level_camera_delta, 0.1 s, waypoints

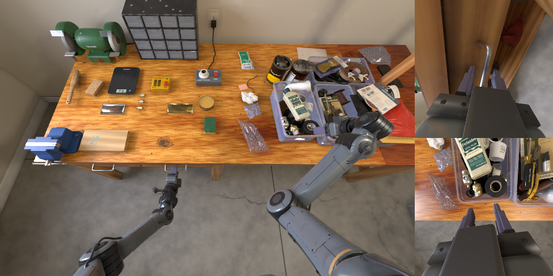R 489 656 316, -6 92 38, 99 1 14, 45. L -184 987 215, 0 57 82, 0 82 -57, 40. Base. Head -8 67. Camera 1020, 0 92 39, 100 0 0

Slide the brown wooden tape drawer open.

R500501499 L500500499499498499460 B500500500 E501500
